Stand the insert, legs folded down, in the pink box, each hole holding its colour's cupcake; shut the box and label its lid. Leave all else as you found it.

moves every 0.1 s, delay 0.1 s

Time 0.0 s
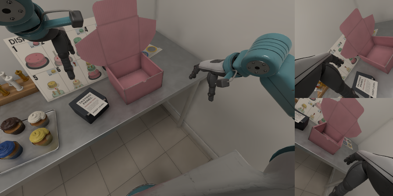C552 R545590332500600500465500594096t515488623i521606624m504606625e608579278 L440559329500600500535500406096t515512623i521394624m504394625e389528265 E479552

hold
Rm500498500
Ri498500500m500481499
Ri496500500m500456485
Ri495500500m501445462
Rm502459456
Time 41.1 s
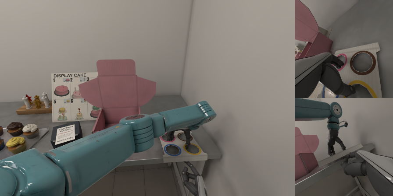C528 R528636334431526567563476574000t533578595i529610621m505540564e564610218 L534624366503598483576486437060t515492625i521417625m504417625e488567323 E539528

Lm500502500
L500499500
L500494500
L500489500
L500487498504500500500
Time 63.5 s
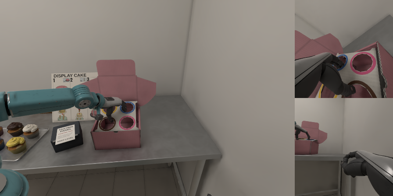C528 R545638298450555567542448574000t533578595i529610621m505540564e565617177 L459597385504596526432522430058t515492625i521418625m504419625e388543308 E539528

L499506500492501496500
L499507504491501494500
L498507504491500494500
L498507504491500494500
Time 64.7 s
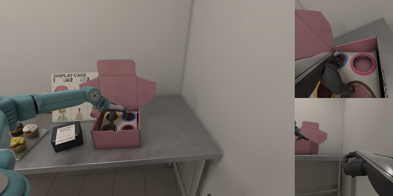C528 R545638298450555567542448574000t533578595i529610621m505540564e565617177 L459612387506599490433497426054t514490625i521421625m504422624e398550319 E539528

L500515500t501492500i500505500
L500515501
L500515501
L500515500
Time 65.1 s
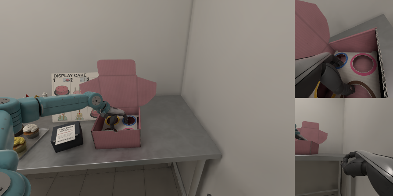C528 R545638298450555567542448574000t533578595i529610621m505540564e565617178 L459619388506599490433497426054t515490625i521421625m504422624e399552320 E539528

L500514500501500501500
L500512500504500503500
L500508499507500504500t501494500i500504500
L500504499t500498500i500501500
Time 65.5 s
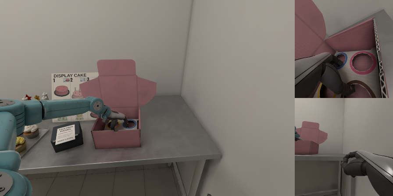C528 R545638298450555567542448574000t533578595i529610621m505540564e565617177 L459624388503600494433498426053t515490625i521421625m504422624e399552320 E539528

Lt500501500i500499500m500499500
Lt500502500i500499500
Lt500502500i500498500m500498500
Lt500503500i500497500m500497500
Lt500506500i500492500m500491500
Lt500511500i500484500m500482501
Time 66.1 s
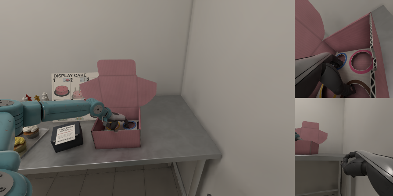C528 R545638298450555567542448574000t533578595i529610621m505540564e565617178 L459625388502600497433499426060t515493625i521417625m504420624e399552320 E539528

Lt500512500i500482499m500477500
Lt500507499i500489499m500479499
Li500498500m500485499
L501501500
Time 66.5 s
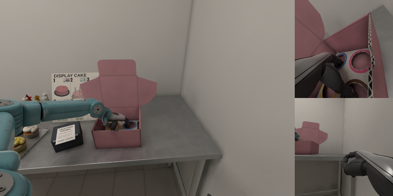C528 R545638298450555567542448574000t533578595i529610621m505540564e565617178 L459625388502600497433499426092t515505625i521400625m504396624e399552320 E539528

L501499500m500498500
L500491500m500502500
L500483500m500507501
L499486500m500509501
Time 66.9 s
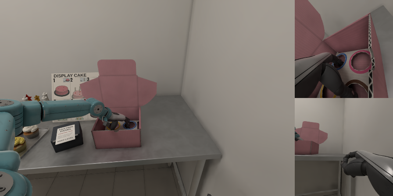C528 R545638298450555567542448574000t533578595i529610621m505540564e565617177 L459622388502600497433499426093t515505624i521401625m504393624e398551319 E539528

L500494500m500507501
hold
Lm500502500
Lm500501500
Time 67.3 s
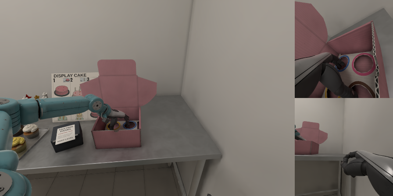C528 R545638298450555567542448574000t533578595i529610621m505540564e565617178 L459620388502600497433499426089t515505624i521401625m504401625e398551319 E539528

L500489500
L500469500
L500452500
L500447500
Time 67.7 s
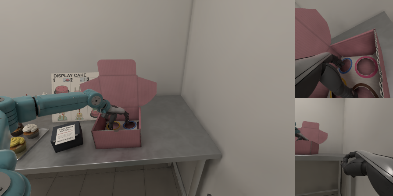C528 R545638298450555567542448574000t533578595i529610621m505540564e565617178 L459608388502600497433499426088t515505624i521401625m504402625e396548318 E539528

R500499493501501499500 L498452499500502501500
R499497481503501497500 L495459497500505501500
R498495471505503494500 L486468490500509501500
R496494467507504492500 L473478479499513502500
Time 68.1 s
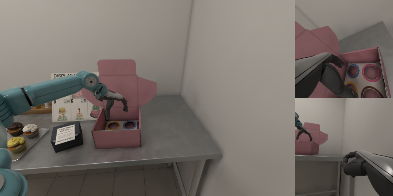C528 R545637292454554570541443571000t533578595i529610621m505540564e564616170 L456591386501600497428498431088t515505624i521401625m504402625e394545315 E539528

R497494471508505490500 L467488472499517503500e478491476
R503495479509506488500 L468497470500519503500
R505497488508506490500 L478502476500516502500
L489502488499509501500
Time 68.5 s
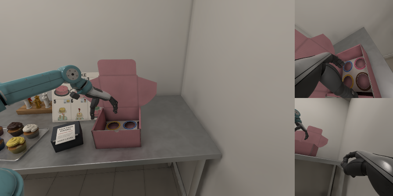C528 R546634283468552579537429561000t533578595i529610621m505540564e563614161 L444588375496600498413496450088t515505624i521401625m504402625e386541306 E539528

hold
hold
hold
R500499500
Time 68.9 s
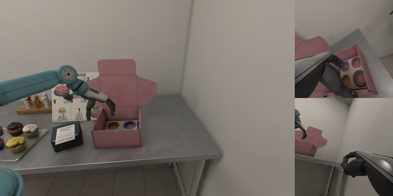C528 R546634282469551580536429560000t533578595i529610621m505540564e563614160 L443588374496600497412495452088t515505624i521401625m504402625e386541306 E539528

R501494500e500495500 L500495499e499490499
R500486500501500499500e496488499 L499486499e499478498
R500479500e492482499 L499479499e499472499
R500479499500500500500e492480499 L500478500e500472500
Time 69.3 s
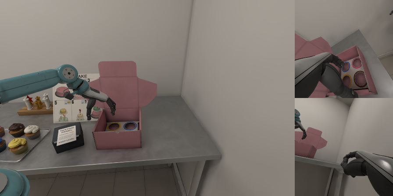C528 R547634284469551581536428559000t533578595i529610621m505540564e562614161 L444587375496600497412495452088t515505624i521401625m504402625e387539307 E539528

R500483500e494482499 L501483501e500476500
R500491500e495490500 L501492501e501484501
R500498500
hold
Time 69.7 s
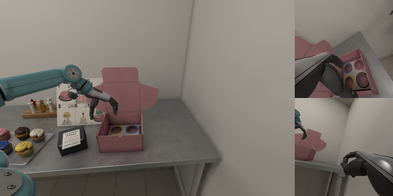C528 R548635285469551580536428560000t533578595i529610621m505540564e562615163 L446589377496600497412495452088t515505624i521401625m504402625e388537308 E539528

hold
hold
hold
B500501501
B500509507
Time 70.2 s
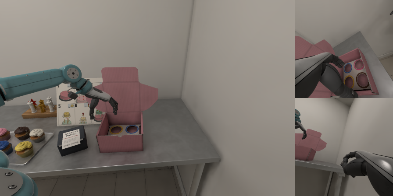C528 R548635285469551580536428559000t533578595i529610621m505540564e561615163 L446588377496600497412495452088t515505624i521401625m504402625e388537308 E539528

B500522518
L497502502500500500500 B500537530
R497500502499500500500 B500548540
B499556545
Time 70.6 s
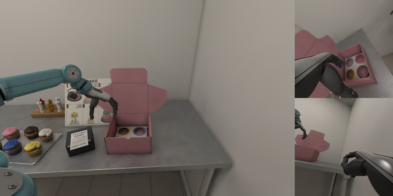C528 R548635285469551580536428559000t533578595i529610621m505540564e560615166 L445588377495600497412495452088t515505624i521401625m504402625e384537309 E539528

B499558548
B499557547
B499552543
B500543535
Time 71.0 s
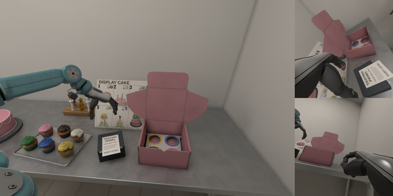C528 R548635285469551580536429560000t533578595i529610621m505540564e560615165 L446588377496600497412495452088t515505624i521401625m504402625e385537308 E539528

B500530525
B500515513
hold
hold
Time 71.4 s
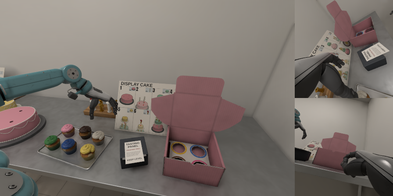C528 R548635285469552580536429560000t533578595i529610621m505540564e562615162 L446589377496600497412495452088t515505624i521401625m504402625e389537308 E539528

hold
hold
hold
hold
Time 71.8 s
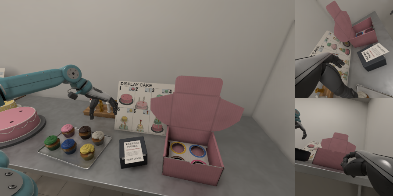C528 R548635285469551580536429560000t533578595i529610621m505540564e561615162 L446588377496600497412495452088t515505624i521401625m504402625e388537308 E539528

hold
L486514491501506501500t500495500i500505500m500505500
L473527480502511502500t500494501i500503500m500502500
L467530472502512502500t500497500m500502500
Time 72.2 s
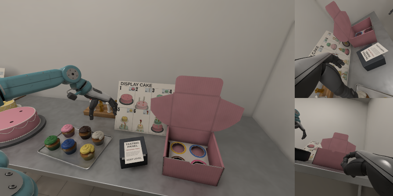C528 R548635285469551580536429560000t533578595i529610621m505540564e561615162 L442592374494600498410494457083t515502624i521404625m504404625e386534304 E539528

L468528469502512502500t500497500i500501500m500501500
L470530468501511502500t500494500i500504500m500503500
L474529470501510502500t501500500i500502500m500502500
L484519481501506501500t500502500
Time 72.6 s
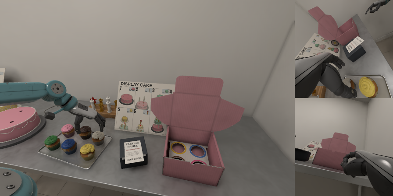C528 R548635285469551580536429560000t533578595i529610621m505540564e561615163 L429605361492600502404492472075t515497624i521407625m504406625e381530295 E539528

Lt500503500
hold
hold
hold
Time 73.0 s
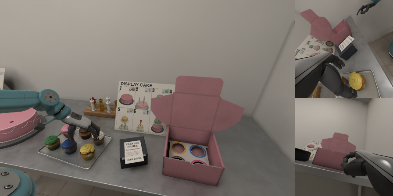C528 R548635285469551580536429560000t533578595i529610621m505540564e561615163 L426608358491600503403492476078t515500624i521407625m504406625e381530294 E539528

L499512502500501500500
L498525504
L498531505
L498531504
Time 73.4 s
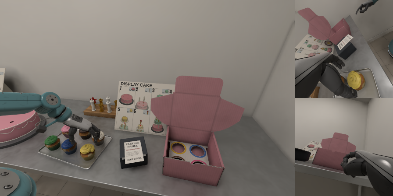C528 R548635285469551580536429560000t533578595i529610621m505540564e561615163 L425615359491600503403492477078t515500624i521407625m504406625e382534297 E539528

L499529502
L500525500
L500518500
L500511500
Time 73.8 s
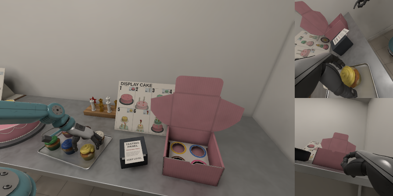C528 R548635285469551580536429560000t533578595i529610621m505540564e561615163 L425626360491600503403492477078t515500624i521407625m504406625e383538301 E539528

hold
L500501500
hold
Lt500494500i500506500m500506500
Lt500489500i500511500m500511500
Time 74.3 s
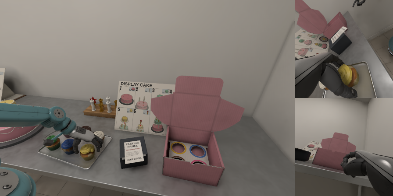C528 R548635285469551580536429560000t533578595i529610621m505540564e561615163 L425628360491600503403492477078t515500624i521407625m504407625e384538302 E539528

Lt500488500i500512500m500512500
Lt500489500i500510500m500511500
Lt500498500i500501500m500499500
hold
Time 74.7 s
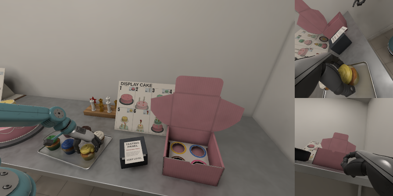C528 R548635285469551580536429560000t533578595i529610621m505540564e561615163 L425628360491600503403492477057t515491624i521417625m504420625e384538302 E539528

hold
Lt501496500i500504500m500501500
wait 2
Lt500496500
L500498500m500501500
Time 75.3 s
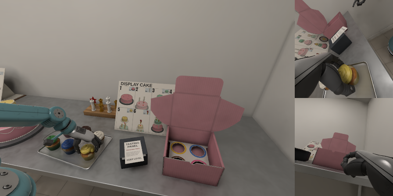C528 R548635285469551580536429560000t533578595i529610621m505540564e561615163 L425628360491600503403492477057t515490624i521417625m504418625e384538302 E539528

L500486500
L503473499
L516466496
L531465494
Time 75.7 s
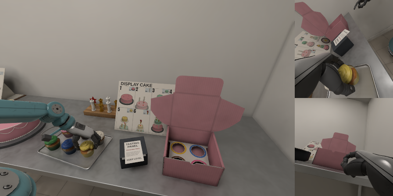C528 R548635285469551580536429560000t533578595i529610621m505540564e561615163 L428619360491600503403492477057t515489624i521417626m504418625e383535299 E539528

L542468495
L547473496
L550477497
L551480498500501500500
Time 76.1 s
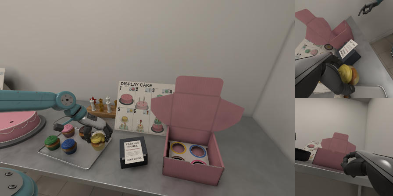C528 R548635285469551580536429560000t533578595i529610621m505540564e561615163 L447607358491600503403492477056t515489625i521418626m504418625e385533302 E539528

L552482500
L553484501
L553486503
L554487504500500499500
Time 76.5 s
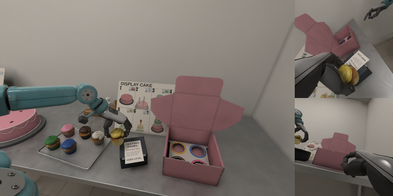C528 R548635285469551580536429560000t533578595i529610621m505540564e561615163 L469600358490599503403491478056t515489625i521418626m504418625e391542313 E539528

L554488505
L554490505i499504500m500501500
L554492506e545528530
L554493506500501500500
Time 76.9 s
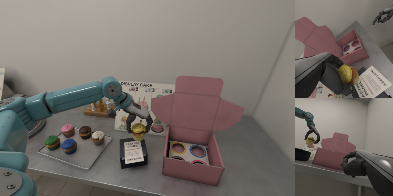C528 R548635285469551580536429560000t533578595i529610621m505540564e561615162 L492596360491600503403492478055t515489625i521418626m504419625e408556326 E539528

L555494507
L554497508t501496500
L554499509
L554501510
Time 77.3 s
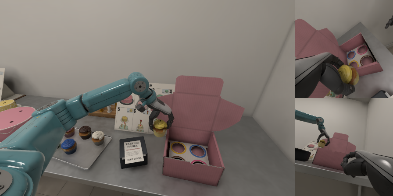C528 R548634285469551580536429560000t533578595i529610621m505540564e561615162 L515594363491600503403492479055t515489625i521418626m504419625e431562335 E539528

L553505511
L549509510501501499500
L531507507
hold
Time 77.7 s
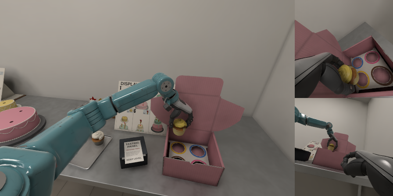C528 R548635285469551580536429560000t533578595i529610621m505540564e561615162 L534596367491600503402492480055t516488625i521418626m504419625e450564336 E539528

hold
hold
L500500500
L500507500t499496500i501504500m500501500
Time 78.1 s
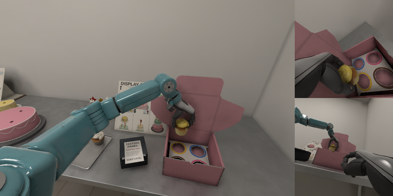C528 R548635285469551580536429560000t533578595i529610621m505540564e561615162 L534597367491600504402492479055t516488625i521419626m504419625e450564336 E539528

L500521500
L500533501
L500536501e498512496
L500535501e498511496
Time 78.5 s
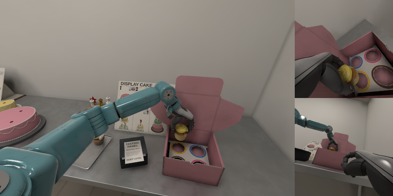C528 R548635285469551580536429560000t533578595i529610621m505540564e561615162 L534608368492600503402492480054t514488625i522419626m504420625e449569335 E539528

L499535500
L500534500
L500529500
L500523500
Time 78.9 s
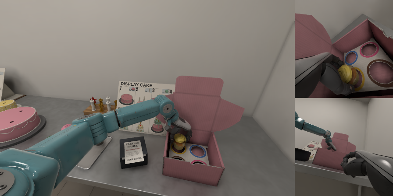C528 R548635285469551580536429560000t533578595i529610621m505540564e561615163 L534622368492600503402492479053t514488625i522419626m504420625e449574333 E539528

L499517501
L499512501t502497500
L499506500
L499503499t501498500i500502500
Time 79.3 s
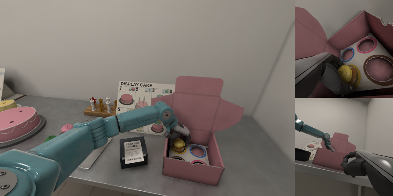C528 R548635285469551580536429560000t533578595i529610621m505540564e561615163 L534628368492600504402492480053t515488625i522419626m504420625e450577332 E539528

L500501500t499500500i500499500
Lt499501500m500499500
L500500500t499502500i500498500m500498500
Lt500503500i500498500m500497500
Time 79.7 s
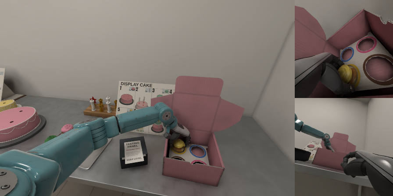C528 R548635285469551580536429560000t533578595i529610621m505540564e561615163 L534628368492600504402493479057t515489625i522417626m504419625e450577332 E539528

Lt500503500i500497500m500496500
Lt500506500i500493500m500492500
hold
hold
hold
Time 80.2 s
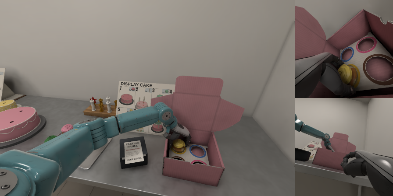C528 R548635285469551580536429560000t533578595i529610621m505540564e561615163 L534628368492600504402493479069t515495625i522411626m504411625e449577332 E539528

Li499500500
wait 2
L500475500
L500450500t501504500i500497500m500496500
L499439499
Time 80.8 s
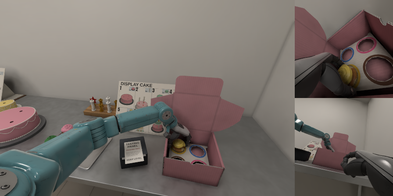C528 R548635285469551580536429560000t533578595i529610621m505540564e561615162 L534621368492600504402493479071t515496625i521410626m504410625e449573333 E539528

L493445498
L474461494e475482505
L454478491e454487500
L442487492499502500500
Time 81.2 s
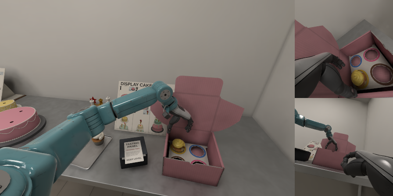C528 R548635285469551580536429560000t533578595i529610621m505540564e561615163 L526601366492600504402493479077t515499625i521407626m504407625e438566335 E539528

L440488495499504499500
L440488499499506498500
L440489501499508498500
L440491502499508498500
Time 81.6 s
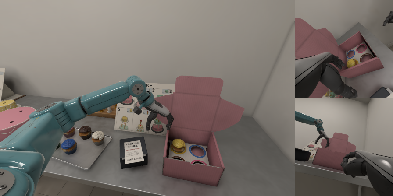C528 R548635285469551580536429560000t533578595i529610621m505540564e561615163 L501596365494600504401495486078t515500625i521407626m504407625e415560329 E539528

L439492503499508498500
L439493504499507497500
L440495505499507498500
L440497505499507498500
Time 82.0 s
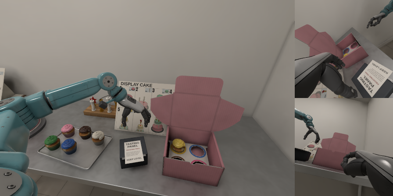C528 R548635285469551580536429560000t533578595i529610621m505540564e561615163 L476593366498600504400499497078t515500625i521407626m504407625e398549319 E539528

L440499505498507498500
L439501505498507498500
L440502505499508498500
L440505505499508498500
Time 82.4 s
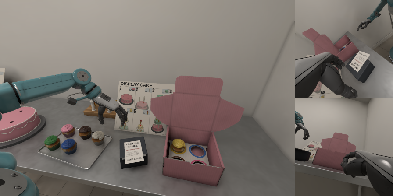C528 R548635285469551580536429560000t533578595i529610621m505540564e561615163 L451592368502600502400502507078t515500625i521407626m504407625e390539311 E539528

L440507504499508498500
L440510504499509498500
L441512503499509498500
L442516502498507498500
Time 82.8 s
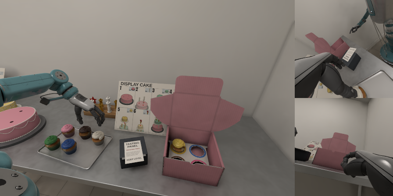C528 R548635285469551580536429560000t533578595i529610621m505540564e561615163 L425595370506600500402506519078t515500625i521407626m504407625e390539310 E539528

L444519500499506499500
L451526494
L461529490
L477520492
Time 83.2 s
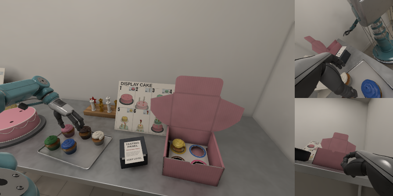C528 R548635285469551580536429560000t533578595i529610621m505540564e561615162 L403604369509600499404509525078t515500625i521407626m504407625e392545313 E539528

hold
hold
hold
hold
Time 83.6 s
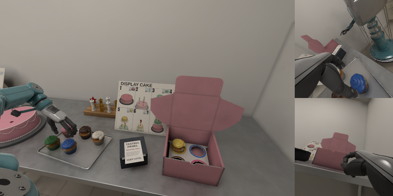C528 R548635285469551580536429560000t533578595i529610621m505540564e561615163 L399608368508600499404508525078t515500625i521407626m504407625e392545314 E539528

hold
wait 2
L501501500
hold
hold
